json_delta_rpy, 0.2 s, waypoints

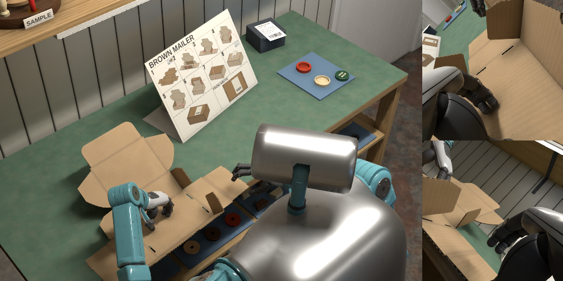R 469 -213 817, 57 30 -76, 67 36 65, 57, tips 15 11 125, 21 83 125, 4 83 125. L 544 57 797, 0 0 -100, -22 98 0, 49, tips 15 -17 123, 21 -81 125, 4 -81 124. Base. Camera -405 668 2197, 55 -47 -69, -66 -75 -1

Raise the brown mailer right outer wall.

{"right": {"position": {"x": 10.0, "y": -0.7, "z": -20.0}, "rotation": {"roll": 0.8, "pitch": -1.4, "yaw": 0.0}, "grip": 0.60, "thumb": {"thumb_x": 0.0, "thumb_y": -0.2, "thumb_z": 0.0}, "index": {"index_x": 0.0, "index_y": 0.2, "index_z": 0.0}, "middle": {"middle_x": 0.0, "middle_y": 0.1, "middle_z": 0.0}}, "left": {"position": {"x": -1.7, "y": 4.4, "z": -17.3}, "rotation": {"roll": 1.8, "pitch": -0.2, "yaw": 0.1}, "grip": 0.56, "thumb": {"thumb_x": 0.0, "thumb_y": 4.8, "thumb_z": 0.6}, "index": {"index_x": 0.1, "index_y": 0.2, "index_z": 1.3}, "middle": {"middle_x": 0.0, "middle_y": -1.6, "middle_z": 0.6}}, "base": {"forward": 0.2, "left": 0.1, "turn_left": 0.0}}
